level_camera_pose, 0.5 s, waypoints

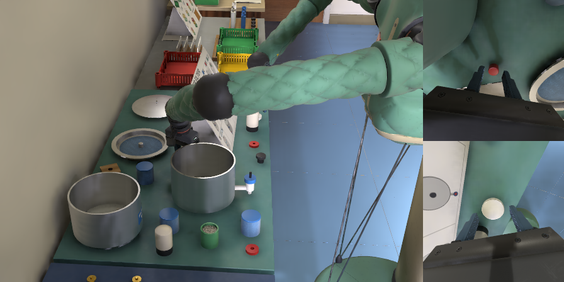R 184 1021 1926, 0 100 0, 90 0 44, 68. L -91 1027 1585, 8 99 12, -83 0 56, 40. Base. Camera 1058, 0 52 86, 100 0 0
R546755731500600500590500544068 L477757646508599512417500556040 B500500500

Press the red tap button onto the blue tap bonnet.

L478760646508599512417500556040
